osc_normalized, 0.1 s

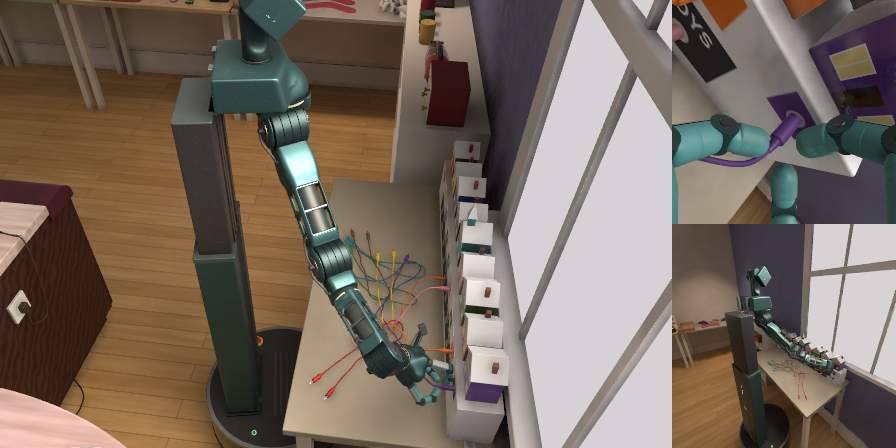R 440 -436 134, 75 -15 -65, 15 -91 38, 22, tips 0 -20 136, 16 9 136, -17 10 136. Base. Camera 105 -1119 1309, 7 74 -67, 100 -8 2

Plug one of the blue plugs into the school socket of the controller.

[-0.041, 0.030, 0.021, -0.057, 0.000, 0.055, 0.70, 0.000, 0.000, 0.000, 0.000, 0.000, 0.000, 0.000, 0.000, 0.000, 0.000, 0.000, 0.000]
